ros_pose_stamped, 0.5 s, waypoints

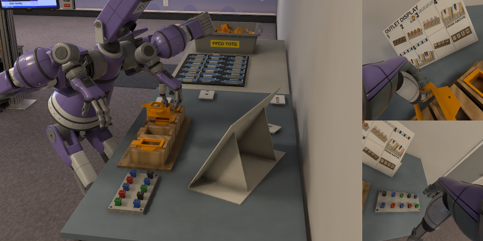R 432 -360 247, 0 0 -100, 100 0 0, 96, tips 15 -12 123, 21 106 124, 4 106 125, -13 107 122. L 409 18 169, -2 0 -100, -93 -37 2, 6, tips 15 -36 124, 24 -57 125, 6 -56 125, -10 -43 56. Base. Camera 1564 -1265 843, -60 70 -39, 76 65 0
right_pose: {position: {x: 0.4315, y: -0.3604, z: 0.2475}, orientation: {x: 0.708, y: 0.706, z: -0.001, w: 0.000}}
right_gripper: {position: 0.0960}
right_thumb: {thumb_x: 0.0151, thumb_y: -0.0120, thumb_z: 0.1231}
right_index: {index_x: 0.0211, index_y: 0.1057, index_z: 0.1242}
right_middle: {middle_x: 0.0040, middle_y: 0.1064, middle_z: 0.1253}
right_ring: {ring_x: -0.0125, ring_y: 0.1068, ring_z: 0.1216}
left_pose: {position: {x: 0.4094, y: 0.0184, z: 0.1689}, orientation: {x: 0.828, y: -0.561, z: -0.008, w: 0.005}}
left_gripper: {position: 0.0059}
left_thumb: {thumb_x: 0.0155, thumb_y: -0.0359, thumb_z: 0.1245}
left_index: {index_x: 0.0235, index_y: -0.0574, index_z: 0.1252}
left_middle: {middle_x: 0.0064, middle_y: -0.0563, middle_z: 0.1254}
left_ring: {ring_x: -0.0100, ring_y: -0.0432, ring_z: 0.0560}
base: {forward: 0.0000, left: 0.0000, turn_left: 0.000}

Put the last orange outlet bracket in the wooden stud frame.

right_pose: {position: {x: 0.4315, y: -0.3602, z: 0.2476}, orientation: {x: 0.708, y: 0.706, z: -0.001, w: 0.000}}
right_thumb: {thumb_x: 0.0149, thumb_y: -0.0119, thumb_z: 0.1231}
right_index: {index_x: 0.0211, index_y: 0.1056, index_z: 0.1243}
right_middle: {middle_x: 0.0039, middle_y: 0.1062, middle_z: 0.1253}
right_ring: {ring_x: -0.0126, ring_y: 0.1067, ring_z: 0.1216}
left_pose: {position: {x: 0.4099, y: 0.0057, z: 0.1394}, orientation: {x: 0.847, y: -0.532, z: -0.007, w: 0.005}}
left_gripper: {position: 0.0000}
left_thumb: {thumb_x: 0.0158, thumb_y: -0.0529, thumb_z: 0.1185}
left_index: {index_x: 0.0217, index_y: -0.0493, index_z: 0.1224}
left_middle: {middle_x: 0.0061, middle_y: -0.0475, middle_z: 0.1211}
left_ring: {ring_x: -0.0100, ring_y: -0.0433, ring_z: 0.0560}
base: {forward: 0.0000, left: -0.0001, turn_left: 0.000}
